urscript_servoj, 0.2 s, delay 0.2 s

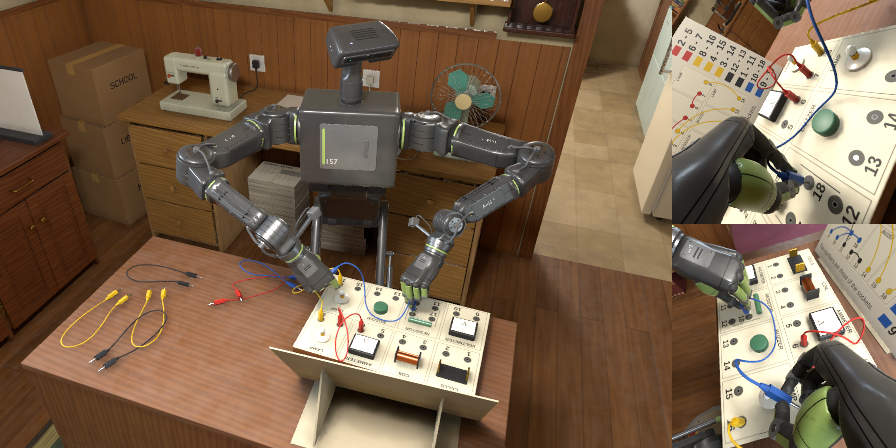R joints 93 33 -104 89 124 -53 16, 438 -22 910, -63 24 -74, 67 66 -35, 1, tips 18 34 106, 19 57 107, 7 44 63, -10 42 56, -22 42 51. L joints 93 64 -114 121 53 -35 28, 454 198 855, 16 6 -99, -70 71 -7, 0, tips 15 -36 125, 16 -57 126, 6 -45 63, -10 -42 56, -22 -42 51. Torso joints 380. Base. Camera 1494 65 1827, -81 -6 -58, -8 100 1
servoj([1.6211, 0.5701, -1.8208, 1.5558, 2.1566, -0.9291, 0.2862]) # right
rq_move(252) # right
set_thumb([0.018, 0.034, 0.106]) # right
set_index([0.019, 0.057, 0.107]) # right
set_middle([0.007, 0.044, 0.063]) # right
set_ring([-0.010, 0.042, 0.056]) # right
set_little([-0.022, 0.042, 0.051]) # right
servoj([1.6308, 1.1135, -1.9856, 2.1138, 0.9170, -0.6195, 0.4820]) # left
rq_move(255) # left
set_thumb([0.015, -0.036, 0.125]) # left
set_index([0.016, -0.057, 0.126]) # left
set_middle([0.006, -0.045, 0.063]) # left
set_ring([-0.010, -0.042, 0.056]) # left
set_little([-0.022, -0.042, 0.051]) # left
set_torso([0.380])
set_base([0.000, 0.000, 0.0000])

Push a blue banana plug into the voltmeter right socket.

rq_move(254) # right
set_thumb([0.019, 0.045, 0.100]) # right
set_index([0.021, 0.047, 0.102]) # right
set_little([-0.021, 0.041, 0.052]) # right
servoj([1.6177, 1.1121, -1.9849, 2.1096, 0.9018, -0.6133, 0.4888]) # left
rq_move(254) # left
set_thumb([0.018, -0.062, 0.115]) # left
set_index([0.021, -0.032, 0.115]) # left
set_ring([-0.011, -0.042, 0.056]) # left
set_little([-0.022, -0.042, 0.050]) # left
set_base([0.000, 0.000, -0.0001])
